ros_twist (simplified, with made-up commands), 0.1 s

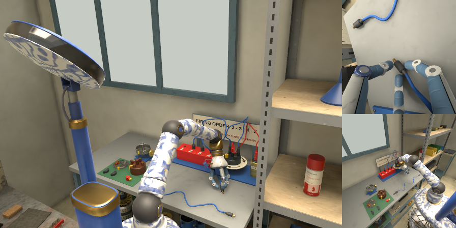R 524 -105 29, -38 -32 -87, 68 54 -50, 27, tips 0 -21 147, 19 11 147, -18 10 146. Base. Camera -582 -553 879, 78 52 -36, 53 -84 -5

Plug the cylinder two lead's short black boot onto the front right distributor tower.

twist: {linear: {x: -0.016, y: -0.006, z: -0.019}, angular: {x: 0.00, y: 0.00, z: 0.00}}
gripper: {position: 0.027}
thumb: {thumb_x: 0.000, thumb_y: 0.000, thumb_z: 0.000}
index: {index_x: 0.000, index_y: 0.000, index_z: 0.000}
middle: {middle_x: 0.000, middle_y: 0.000, middle_z: 0.000}
cmd_vel: {linear: {x: 0.000, y: 0.000}, angular: {z: 0.00}}
